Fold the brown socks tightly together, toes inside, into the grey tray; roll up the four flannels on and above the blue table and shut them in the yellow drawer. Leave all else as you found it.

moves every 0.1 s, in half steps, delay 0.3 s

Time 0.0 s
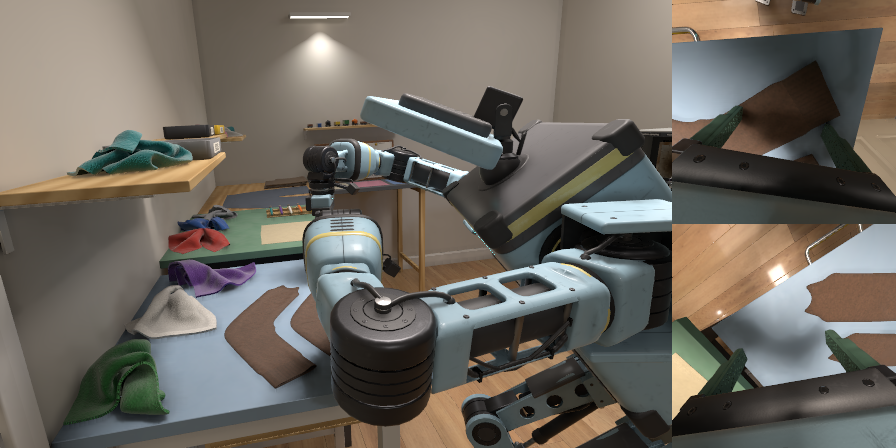C515 R487580501500600499491500400110e544536552 L499601407500600500491500400110e508555331

hold
E502490
E506466
E513433
E519402
E523381
E524374
E522385
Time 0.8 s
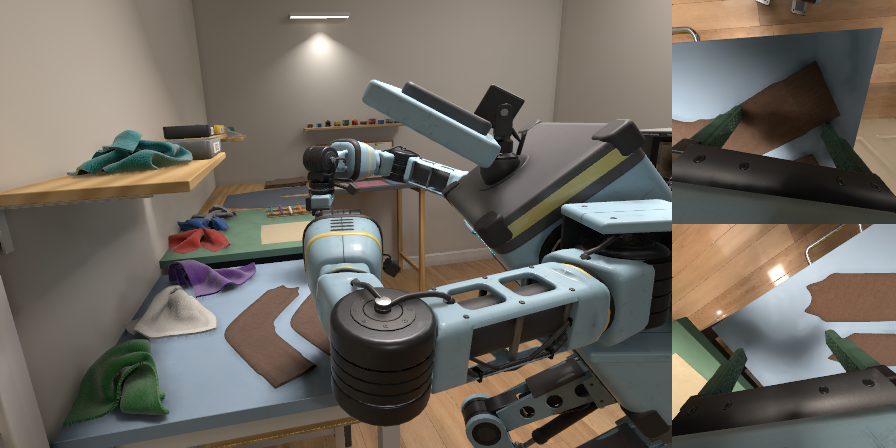C515 R487580501500600499491500400110e544536552 L499601407500600500491500400110e508555331

E517411
E510447
hold
hold
hold
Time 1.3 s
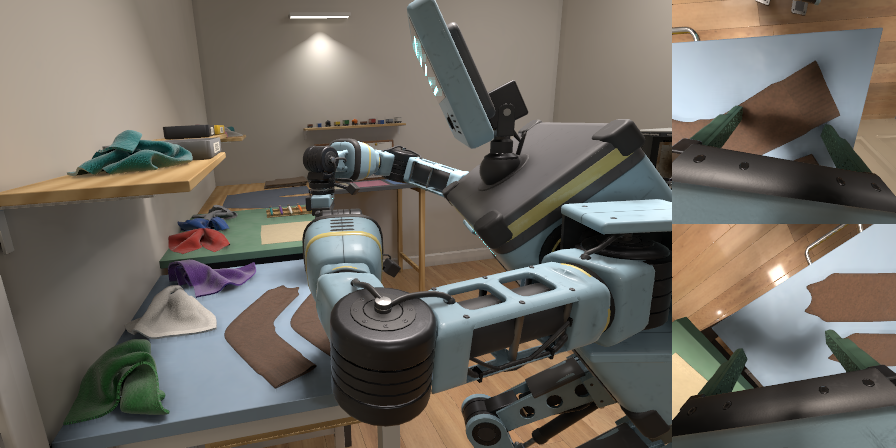C515 R487580501500600499491500400110e544536552 L499601407500600500491500400110e508555331

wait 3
E500504
E500521
E500549
E500574
E500582
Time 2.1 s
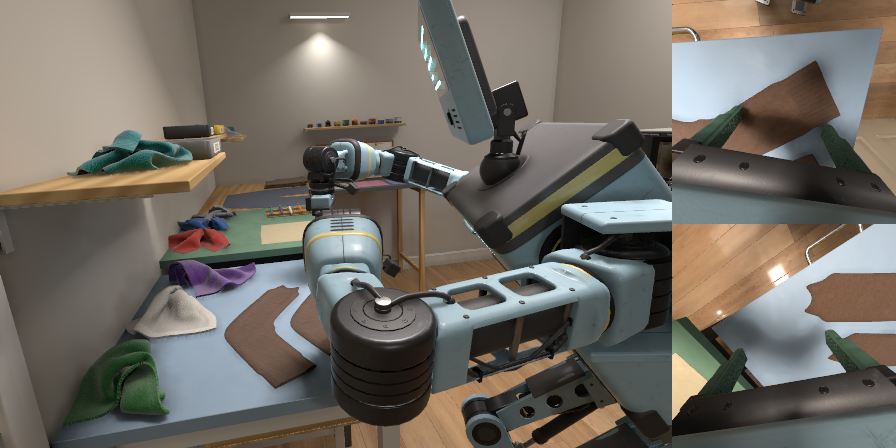C515 R487580501500600499491500400110e544536552 L499601407500600500491500400110e508555331

E500568
hold
hold
hold
hold
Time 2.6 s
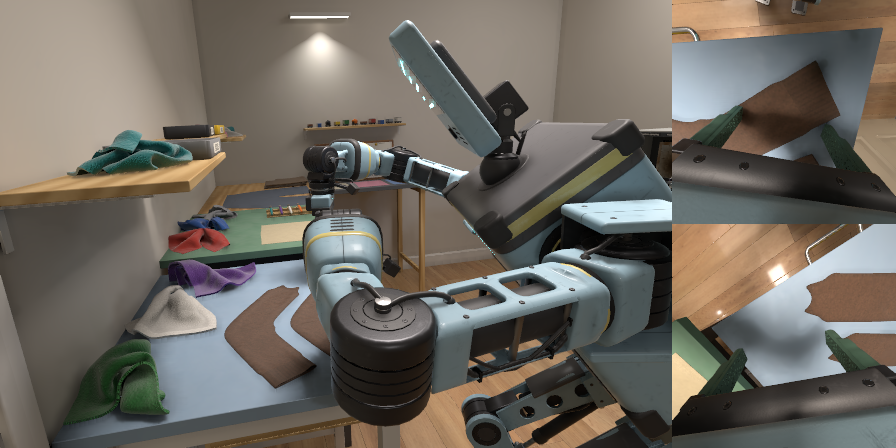C515 R487580501500600499491500400110e544536552 L499601407500600500491500400110e508555331

hold
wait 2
R492502489500502500496 L496490499500494500496
R482504479500504500489 L489480496500488500489
R471506467500506500500 L480470492500482500500
R464510458500506500492 L474466491500476500492
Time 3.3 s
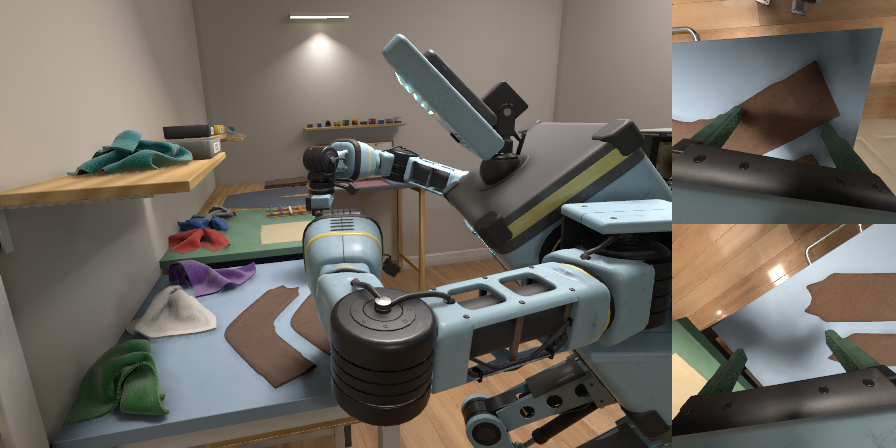C515 R487580501500600499491500400110e544536552 L499601407500600500491500400110e508555331

R461512455500508500500 L471468489500472500500
R463512454500508502491 L469474488500470502491
R463514456500508502500 L465482486500470502500
R464514458500506500491 L464492484500470500491
R466516460500506500500 L464500482500470500500
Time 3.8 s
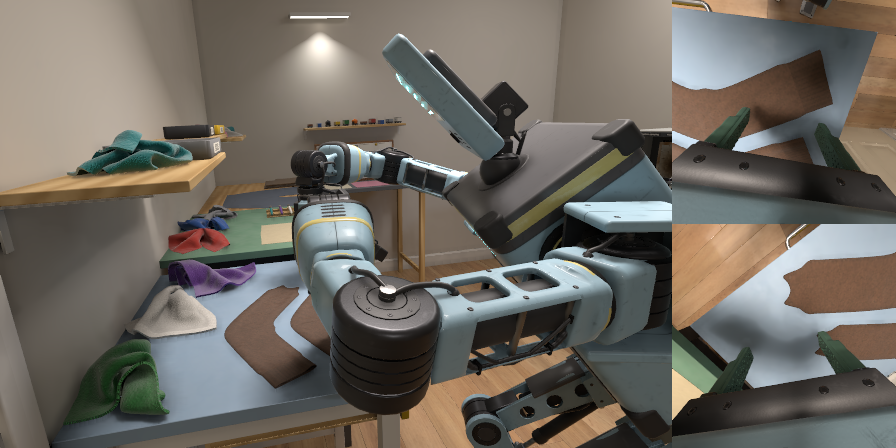C515 R478582491501600499485500401084e534536542 L493593405500600500513500401084e508550330

R468518459500506502491 L464502482500470500491
R468518461500506502500e471500457 L464502482500470500500
R469518463500506500490e476500458 L462502483500470500490
R471520465500506500500 L460502481500470500500
R473522464500504500495 L462504481500472502495e502494498
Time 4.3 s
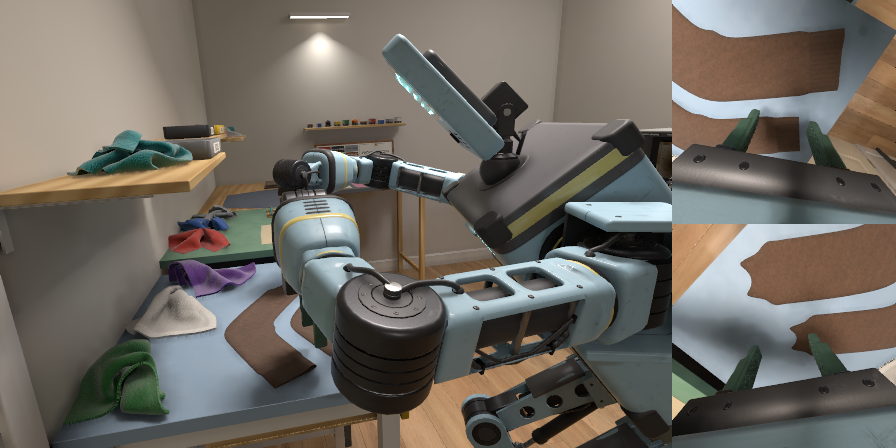C515 R469587479500600500479500402064e525537530 L483591401500600500541500409064e509550329

R478518472500504500500 L468506484500478502500
R486512480 L477504486500484500500
R492506491 L488502492500490500500
L496500499
hold
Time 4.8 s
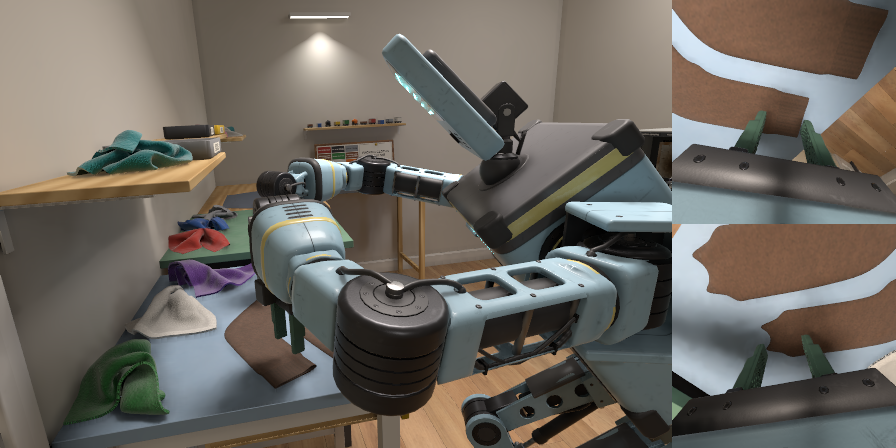C515 R462591471501600500475500403049e520539522 L474592396500600500561500421049e509550328

hold
R499512496 L498512502
R500526490 L497526505
R500532488500502502500 L495532507
R500528488 L497530505
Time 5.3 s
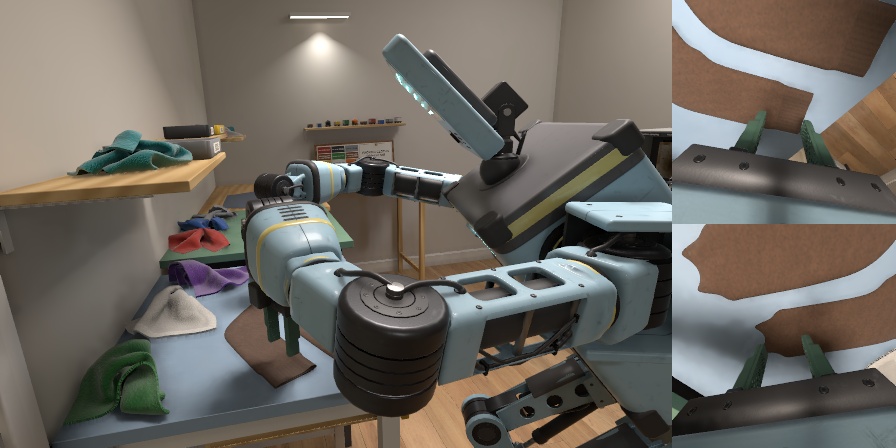C515 R461593469500600500474500403049e520540520 L473593395500600500564500423049e509550328

R500516492 L498518502
hold
hold
hold
R500502500
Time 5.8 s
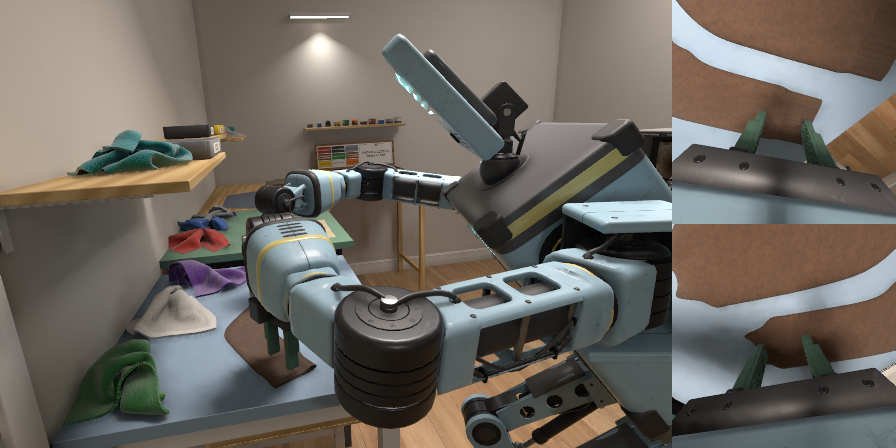C515 R461599467499600500474500404049e519542519 L472599396500600500564500423049e509553329

L500502500
R500504502
R500506502 L500506500
R500508500 L500506500
R500506500 L500506500
R500506500 L500506500
R500506500 L500508500
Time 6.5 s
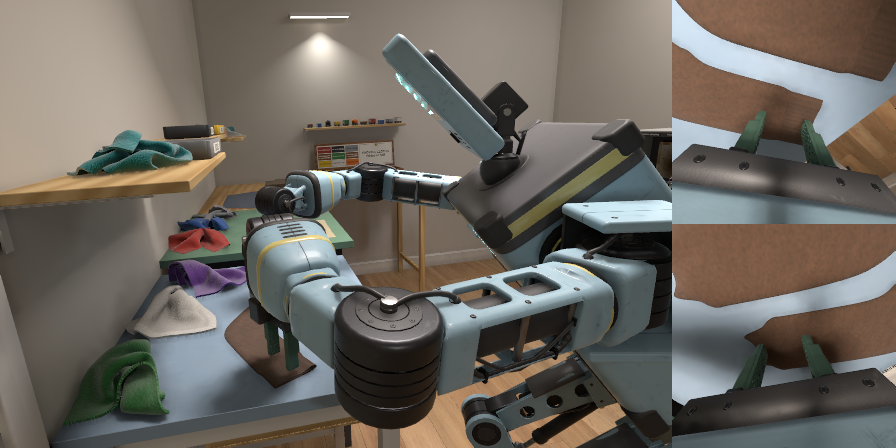C515 R461600467499600500474500404049e519543519 L472600396500600500564500423049e509554329

R500508500 L500508500
R500506500 L500506500
R500506500 L500506500
R500506500 L500506500
R500508500 L500508500
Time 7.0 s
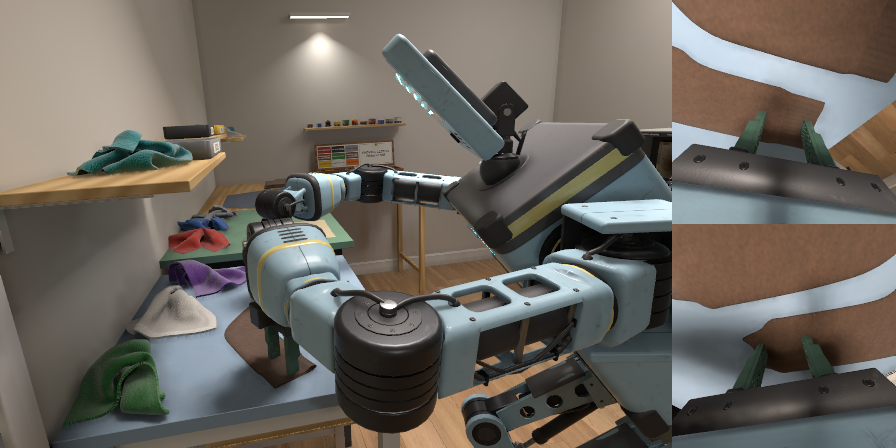C515 R461602467499600500474500404049e519544519 L472601396500600500564500423049e509555329

R500510500 L500510500
R500500500 L500500500
hold
hold
hold
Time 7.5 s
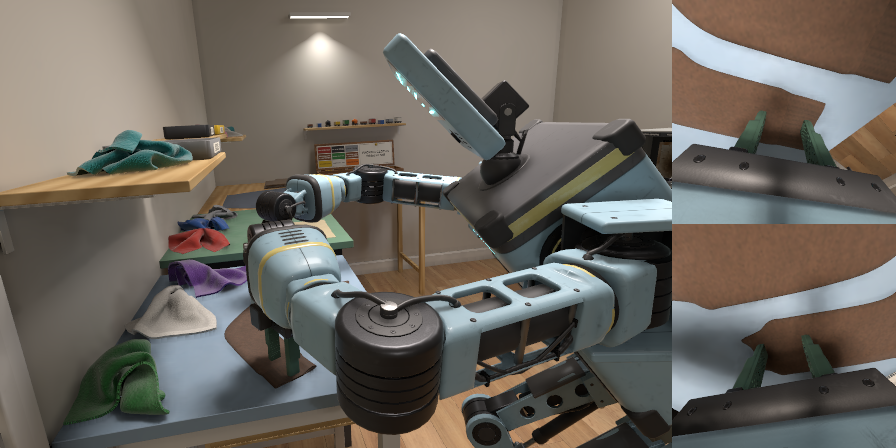C515 R461602467499600500473500404049e519544520 L472602396500600500564500423049e509555329

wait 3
R500504500 L500504500
hold
R500504500 L500504500
L498506500
R500506500
R500506500500500498490 L500506500500500500490
R500506500500500498490 L500506500500500500490
R500506500500500500495
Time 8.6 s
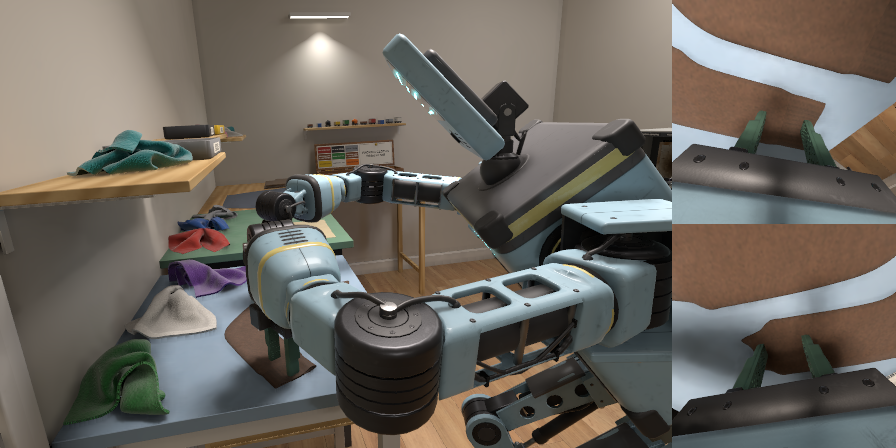C515 R461602467499600500474500404049e519544520 L472602396500600500564500423049e509555329

R498506500500500500504 L498506500500500500504
hold
hold
R500506500502500500490 L500506500500500500490
R500508500502500500490 L500506500500500500490
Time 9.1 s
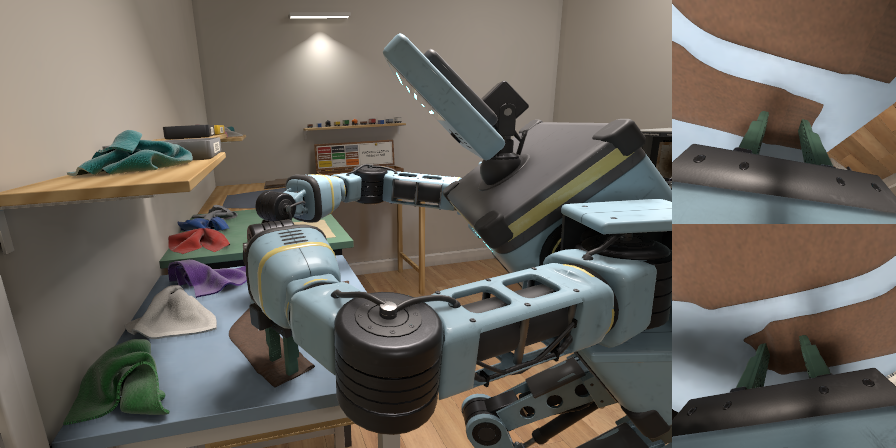C515 R461602467499600499474499404043e519545520 L472602396500600500564500423044e509555329

hold
R500506502500500500504 L500506500502500500504
R500506502500500500496 L500506500502500500496
hold
hold
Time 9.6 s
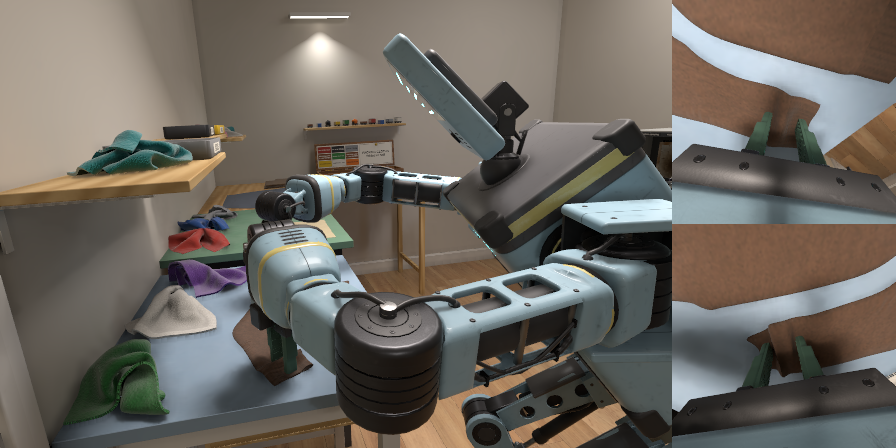C515 R461602467499600500474500404034e518544519 L472602396500600500564500423034e509555329

hold
hold
hold
R498506500500500498492 L498506500500500500492
hold
R500508502502500500503 L498506500500500500503
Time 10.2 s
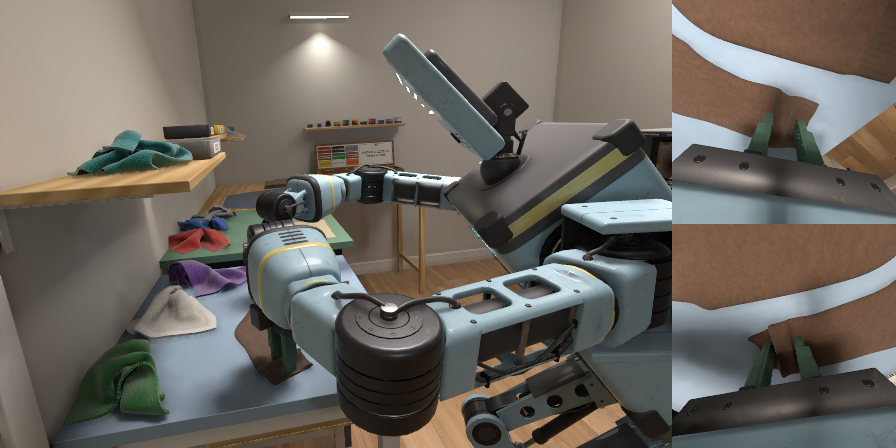C515 R461602467499600500474499404030e519544520 L472602396500600500564500423030e509555329

hold
R498506502500500500490 L500506498500500500490
R498506500500500500490 L500506498500500500490
hold
R500506502502500498503 L498506500500500500503
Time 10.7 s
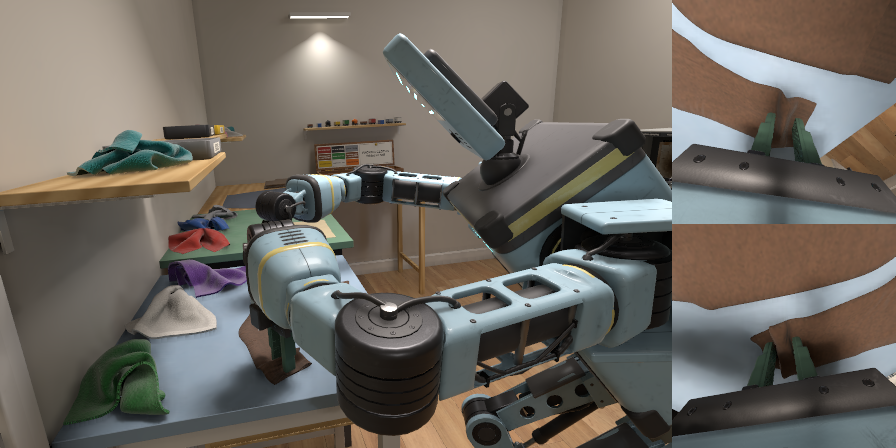C515 R461602467499600500474500403025e519544519 L472602397500600500564500423025e509555329

R500506502500500498496 L500506500500500500495
R500508500500500500500 L500506500500500498491
hold
R500506502 L498506498500500500503
R500506502502500500495 L500506498500500500497
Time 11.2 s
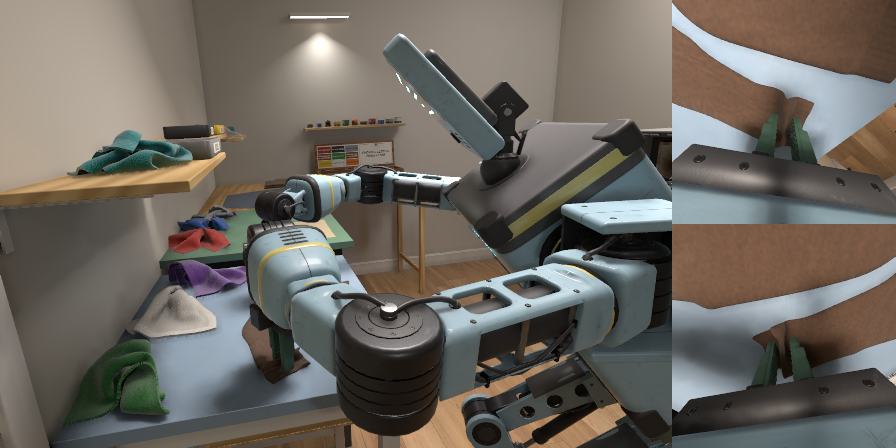C515 R461602467500600499474499403013e518545519 L472602397500600500564501423014e509555329

L500506498498500500494
R498508502500502500504 L500506498498500500494
L500506500500500500503
R498506502500500498495 L500506498500500500495
hold
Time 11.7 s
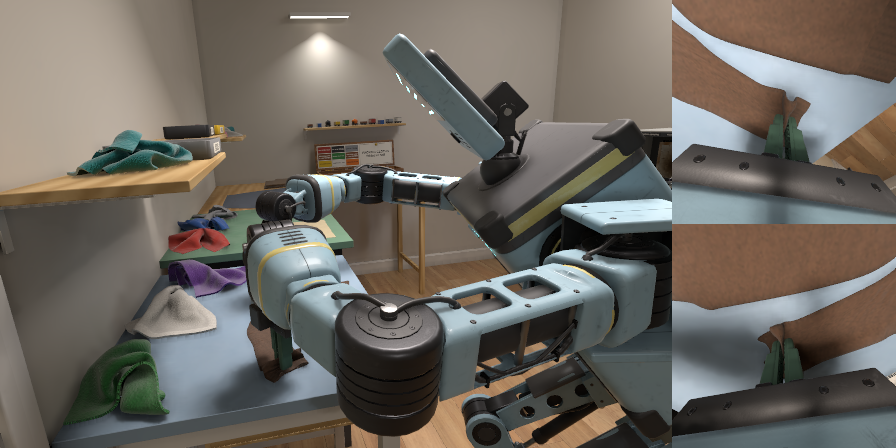C515 R461602467499600500474500403004e519544519 L472602397500600500564500423005e509555329

R500506502502500500500
hold
hold
R498508502
hold
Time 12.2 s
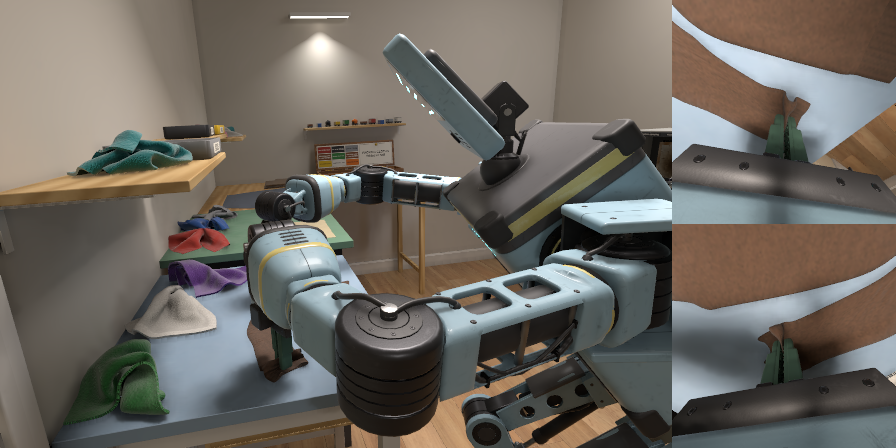C515 R461602467500600499474499403003e518545519 L472602397499600500564501423004e509555329

hold
R500500502 L498500500
R500492502 L500492500
R503482504 L502482502
R506472501 L504472501
R508468500 L507470503
R510470500 L509472504
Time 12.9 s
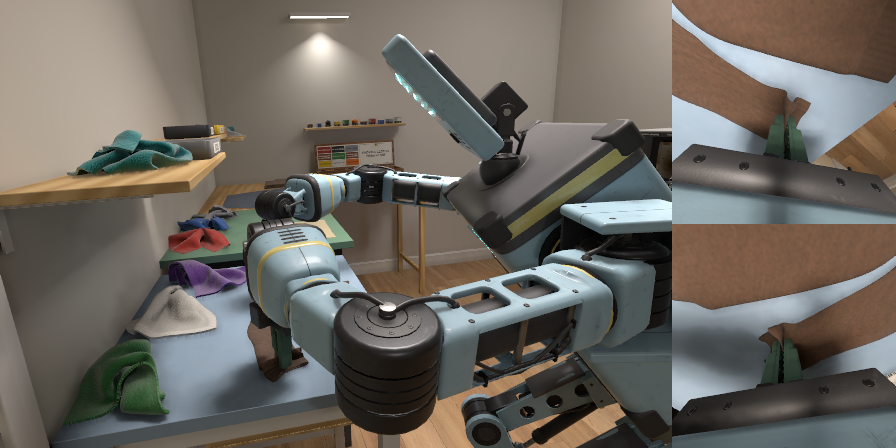C515 R461601467500600500474500403003e519544519 L472601397500600500564500423004e509555329

R519482503 L517482505
R527492503 L524490508
R529496505 L528496507
R530498507 L530500507
R530500509 L532502506
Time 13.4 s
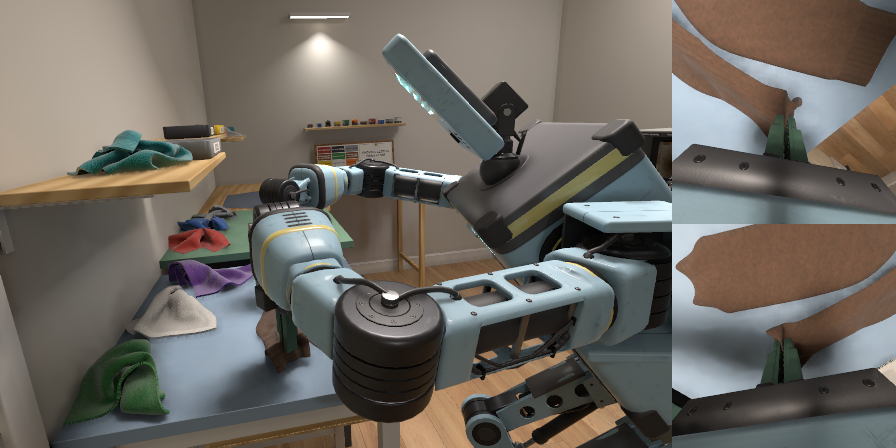C515 R465595467500600500474500404003e520541521 L475595398500600500564500423004e509552329

R530502509 L532500506
R530500509 L531500504
R530500507 L531500504e502494498
R532500506 L532500506e502492498
R532502506 L530502507
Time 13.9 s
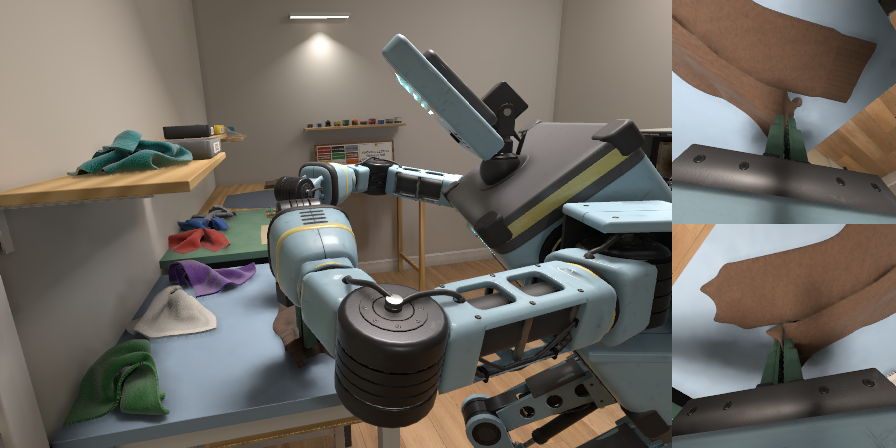C515 R473594469500600500474500404003e523540528 L483594400499600500564500423004e509552328

R529506505 L528506507
R525512503 L526510507
R521518502 L522518506
R518524501 L518524507
R520522500e506502509 L516522509
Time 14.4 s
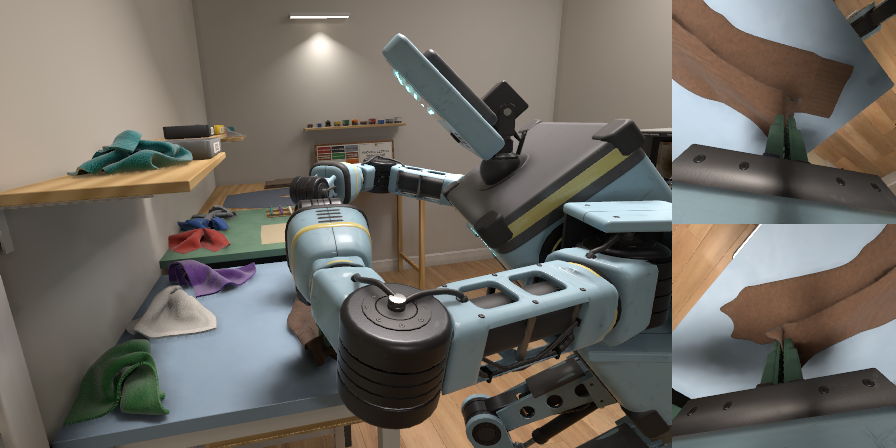C515 R482595470500600500474500403003e527541534 L492595402499600500564500423004e510552327

R522518498 L518518511
R526512495 L523512514
R527510493 L524508518
R523506494 L517504517
R517504495 L512502512
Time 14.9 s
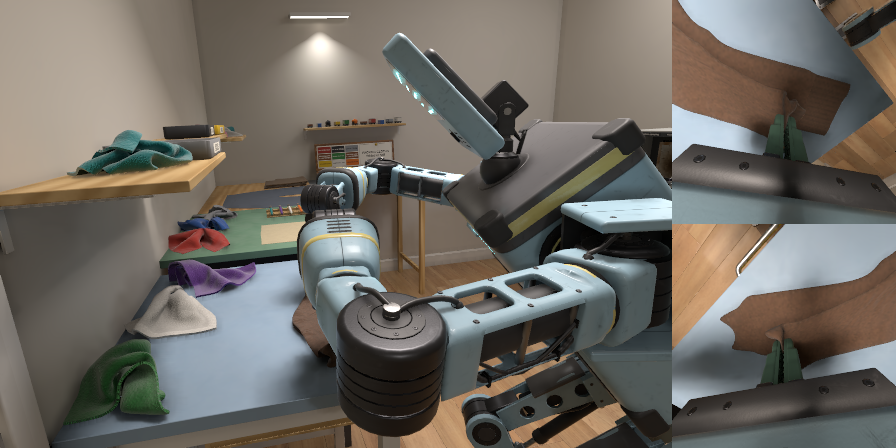C515 R487600470500600500474500404003e528542536 L497600404500600500564500423004e509555328

R509504496
L502500502
hold
hold
hold
